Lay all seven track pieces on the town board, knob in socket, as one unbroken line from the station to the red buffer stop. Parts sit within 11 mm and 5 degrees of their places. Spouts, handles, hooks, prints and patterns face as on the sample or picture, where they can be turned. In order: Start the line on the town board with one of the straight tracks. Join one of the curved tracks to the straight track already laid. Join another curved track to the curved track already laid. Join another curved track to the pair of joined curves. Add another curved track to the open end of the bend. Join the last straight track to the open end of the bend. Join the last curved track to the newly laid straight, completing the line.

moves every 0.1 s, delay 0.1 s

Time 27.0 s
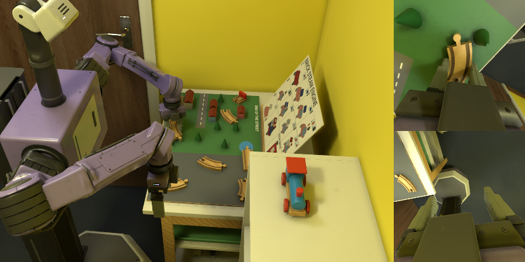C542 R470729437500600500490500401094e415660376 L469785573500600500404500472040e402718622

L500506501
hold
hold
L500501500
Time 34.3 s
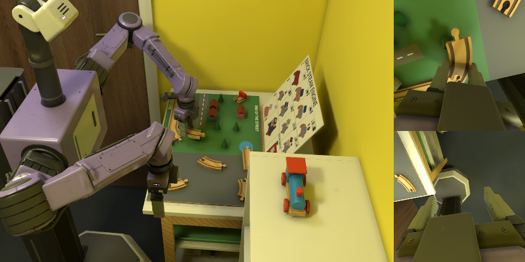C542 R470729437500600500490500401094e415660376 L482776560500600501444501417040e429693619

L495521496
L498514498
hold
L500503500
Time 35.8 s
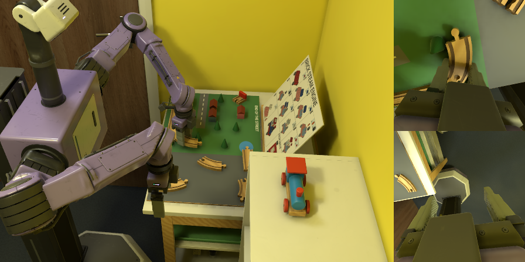C542 R470729437500600500490500401094e415660375 L481784558500600500446500416040e433693617

L499507500
L499505500
hold
hold
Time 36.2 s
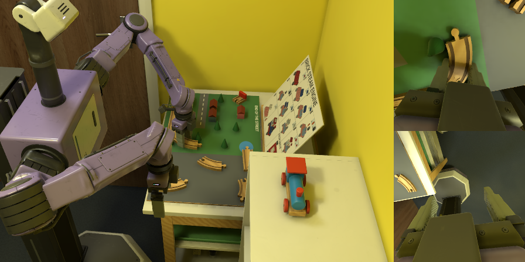C542 R470729437500600500490500401094e415660375 L481787559500600500446500416040e434693617

hold
L500500500500500500512
hold
hold
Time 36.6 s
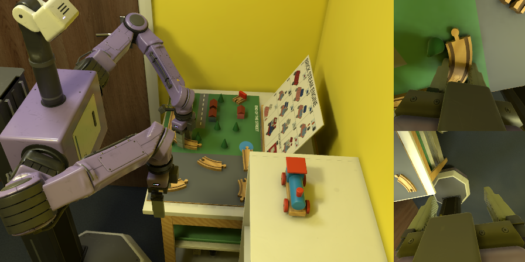C542 R470729437500600500490500401094e415660376 L480787558500600500446500416051e434693617

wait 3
L500496500
L500490499
L501479497e494500502
L505468494e495494501
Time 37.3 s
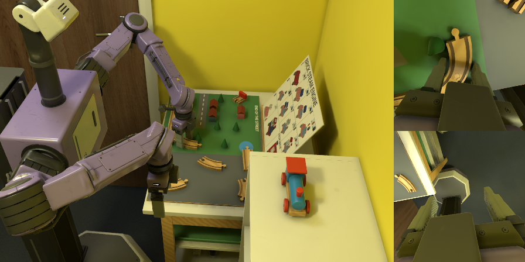C542 R470729437500600500490500401094e415660376 L480785558500600500446500416052e433693617

L513463484500498500500e510482491
L523463473500496500508e527470479
L534473460501493501500e547464463
L541485451500492501500
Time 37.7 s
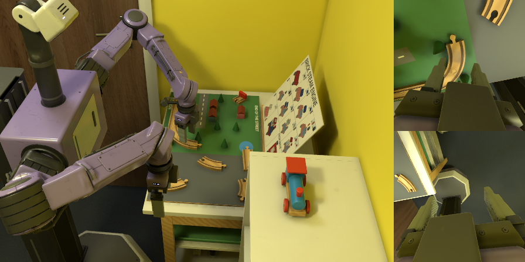C542 R470729437500600500490500401094e415660376 L485774553501600500448500415060e435689615

L545496445500491500500
L546502443499491500500
L540506448499492499500
L533507457499493499500
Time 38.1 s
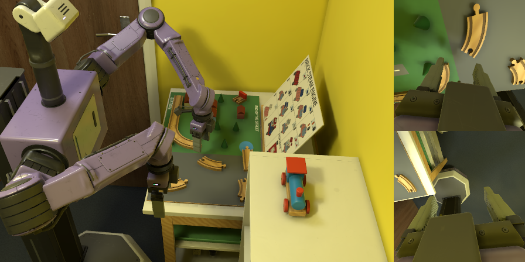C542 R470729437500600500490500401094e415660376 L499773537499600501456501410060e453679599

L523506471
L514504483e512505485
hold
hold
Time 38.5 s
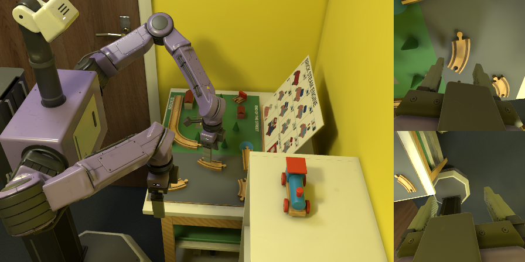C542 R470729437500600500490500401094e415660376 L506774528500600501461500408060e462679587

hold
hold
L500505500
L500512500
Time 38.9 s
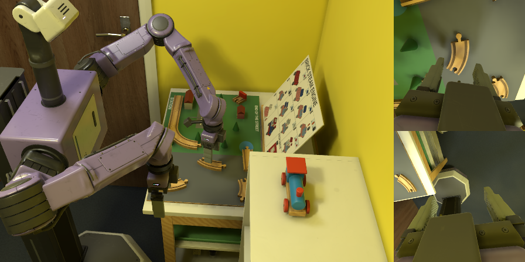C542 R470729437500600500490500401094e415660376 L506775528500600500461500408060e462679587

L500521501
L500527501
L500528500
L500525500
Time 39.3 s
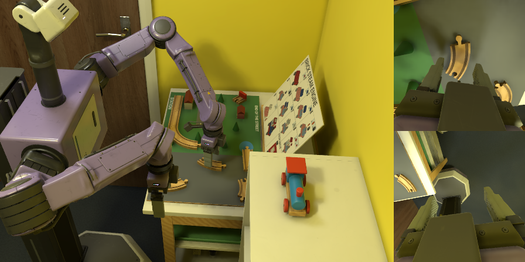C542 R470729437500600500490500401094e415660376 L506781528500600500461500408060e464682586

L500518500
L500512500
hold
hold
